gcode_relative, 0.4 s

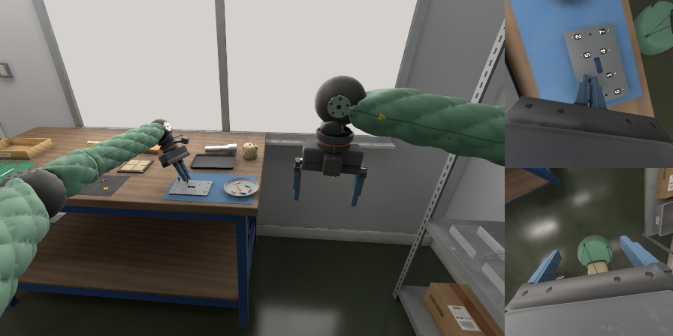R 638 -49 231, 0 0 -100, 0 -100 0, 110. L 973 448 31, -18 -47 -86, -93 36 0, 4. Camera 155 20 551, 86 17 -47, 19 -98 0

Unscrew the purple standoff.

T1 G91 G1 X-0.2 Y0.4 Z0.1
T2 G91 G1 X-2.3 Y0.2 Z-0.4 A0.4 B-0.5 C40.3 S0.2
